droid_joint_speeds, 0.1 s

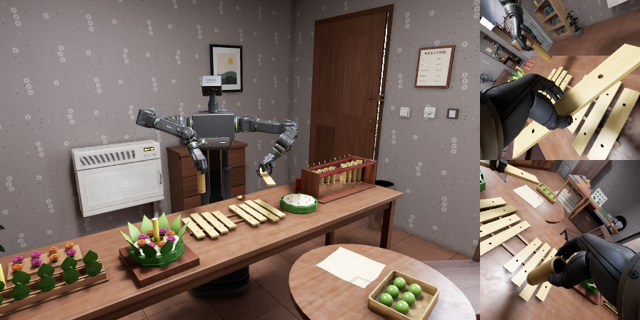R joints 111 37 -115 107 74 -46 49, 549 -75 1040, 0 -1 -100, 87 49 0, 30, tips 13 18 104, 20 60 105, 5 61 106, -8 35 48, -18 33 43. L joints 88 55 -91 80 124 -72 -71, 540 257 1005, 1 0 -100, -3 100 0, 35, tips 13 -15 104, 20 -63 106, 5 -63 105, -8 -36 47, -19 -35 43. Torso joints 750. Base. Camera 2062 -17 1488, -96 9 -25, 10 100 -1

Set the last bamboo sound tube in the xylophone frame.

[0.11, -0.54, 0.20, -0.22, 0.14, -0.18, 0.22, 0.81, 0.000, 0.000, 0.000, 0.000, 0.000, 0.000, 0.000, 0.000, 0.000, 0.000, 0.000, 0.000, 0.000, 0.000, 0.000, 0.00, 0.00, 0.00, 0.00, 0.00, 0.00, 0.00, 0.75, 0.000, 0.000, 0.000, 0.000, 0.000, 0.000, 0.000, 0.000, 0.000, 0.000, 0.000, 0.000, 0.000, 0.000, 0.000, 0.000, 0.000, 0.000, 0.00]
